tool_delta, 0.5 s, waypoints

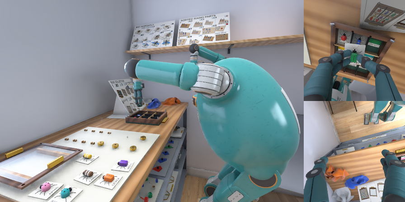R 322 54 1183, 0 100 0, -52 0 -86, 126, tips 0 -75 146, 12 74 147, -12 74 147. L -85 192 987, 8 99 -14, 15 13 98, 12, tips 0 13 145, 12 -15 147, -12 -16 146. Base. Camera 299, -1 17 98, 100 3 0

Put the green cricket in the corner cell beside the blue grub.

R500500500500500500500 L507568527502502516488t500492496i500508497m500505498 B500500500
